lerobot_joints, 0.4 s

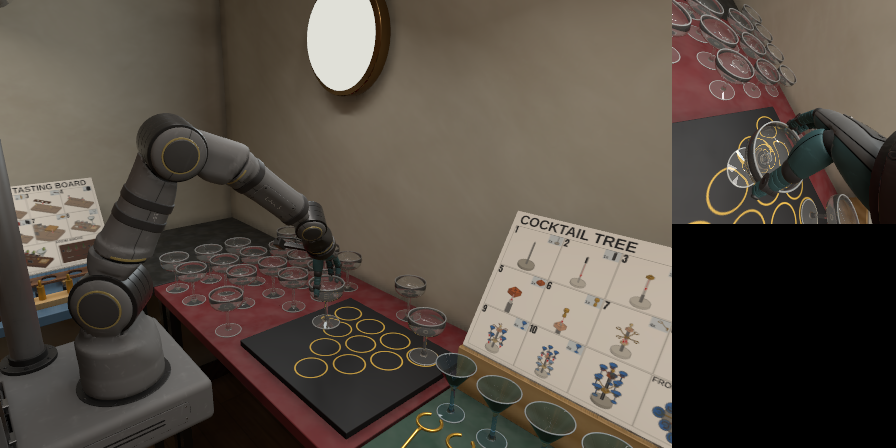R joints 36 19 32 113 28 21 -58, 514 11 983, 0 0 -100, 90 43 0, 76, tips 13 -7 104, 19 82 105, 3 82 105. Torso joints 581. Base. Camera -96 -742 1447, 61 73 -31, 77 -64 2
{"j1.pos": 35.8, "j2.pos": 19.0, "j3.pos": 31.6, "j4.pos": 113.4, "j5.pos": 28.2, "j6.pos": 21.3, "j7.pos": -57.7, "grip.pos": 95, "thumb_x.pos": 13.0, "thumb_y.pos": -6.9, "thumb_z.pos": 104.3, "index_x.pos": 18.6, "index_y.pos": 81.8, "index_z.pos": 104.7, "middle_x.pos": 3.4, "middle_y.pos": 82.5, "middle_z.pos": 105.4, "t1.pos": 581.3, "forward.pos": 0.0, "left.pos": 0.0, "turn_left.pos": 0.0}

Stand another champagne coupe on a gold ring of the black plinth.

{"j1.pos": 43.2, "j2.pos": 27.9, "j3.pos": 26.9, "j4.pos": 101.3, "j5.pos": 26.4, "j6.pos": 27.6, "j7.pos": -63.3, "grip.pos": 77, "thumb_x.pos": 14.1, "thumb_y.pos": 24.9, "thumb_z.pos": 106.2, "index_x.pos": 16.6, "index_y.pos": 57.2, "index_z.pos": 104.7, "middle_x.pos": 3.4, "middle_y.pos": 70.4, "middle_z.pos": 105.3, "t1.pos": 581.3, "forward.pos": 0.0, "left.pos": 0.0, "turn_left.pos": 0.0}
